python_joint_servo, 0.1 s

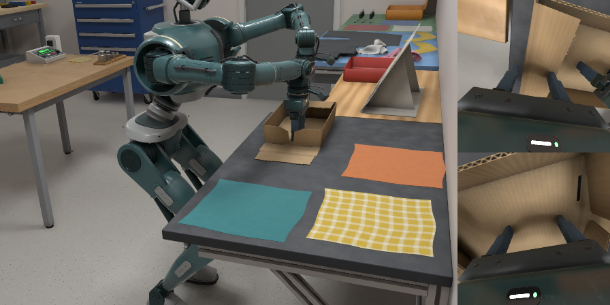R joints 93 23 -98 100 -89 83 -106, 433 -48 795, 0 0 -100, 4 -100 0, 90. L joints 107 38 -104 112 101 -82 72, 411 128 857, 0 -1 -100, 2 -100 1, 59. Torso joints 255. Base. Camera 809 -1572 1358, -35 86 -37, 93 36 -4
right.servo_j([1.619, 0.405, -1.713, 1.743, -1.552, 1.440, -1.842])
right.gripper.move(0.090)
left.servo_j([1.866, 0.669, -1.807, 1.952, 1.769, -1.427, 1.260])
left.gripper.move(0.059)
torso.move(0.255)
base.move(0.000, 0.000, 0.000)

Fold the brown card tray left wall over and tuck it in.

right.servo_j([1.616, 0.405, -1.716, 1.743, -1.556, 1.438, -1.844])
left.servo_j([1.858, 0.667, -1.812, 1.951, 1.761, -1.422, 1.262])
